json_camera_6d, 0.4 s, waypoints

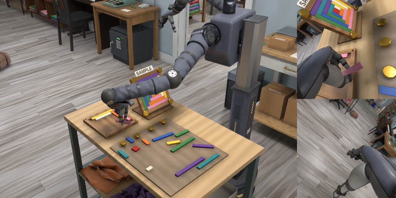R 120 -448 2047, 2 86 51, -76 -32 57, 96, tips 15 -12 123, 21 106 124, 4 106 125, -13 107 122, -28 104 102. L -128 109 1641, 2 86 50, -33 48 -81, 6, tips 15 -31 124, 16 -60 125, 6 -44 66, -10 -41 60, -21 -41 54. Base. Camera 992, -2 -86 -51
{"right": {"position": [0.120, -0.448, 2.047], "rotation": [-0.649, 0.396, -0.649, -0.760, -0.316, 0.567], "gripper": 0.096, "thumb": [0.015, -0.012, 0.123], "index": [0.021, 0.106, 0.124], "middle": [0.004, 0.106, 0.125], "ring": [-0.013, 0.107, 0.122], "little": [-0.028, 0.104, 0.102]}, "left": {"position": [-0.128, 0.109, 1.641], "rotation": [0.943, 0.149, -0.298, -0.333, 0.481, -0.811], "gripper": 0.006, "thumb": [0.015, -0.031, 0.124], "index": [0.016, -0.060, 0.125], "middle": [0.006, -0.044, 0.066], "ring": [-0.010, -0.041, 0.060], "little": [-0.021, -0.041, 0.054]}, "base": [0.000, 0.000, 0.000]}

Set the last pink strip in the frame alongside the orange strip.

{"right": {"position": [0.120, -0.448, 2.047], "rotation": [-0.649, 0.396, -0.650, -0.760, -0.315, 0.568], "gripper": 0.096, "thumb": [0.015, -0.012, 0.123], "index": [0.021, 0.106, 0.124], "middle": [0.004, 0.106, 0.125], "ring": [-0.013, 0.107, 0.122], "little": [-0.028, 0.104, 0.102]}, "left": {"position": [-0.168, 0.069, 1.710], "rotation": [0.795, 0.297, -0.529, -0.607, 0.417, -0.677], "gripper": 0.000, "thumb": [0.016, -0.036, 0.123], "index": [0.016, -0.057, 0.124], "middle": [0.006, -0.044, 0.067], "ring": [-0.010, -0.041, 0.059], "little": [-0.021, -0.040, 0.054]}, "base": [0.000, 0.000, 0.000]}
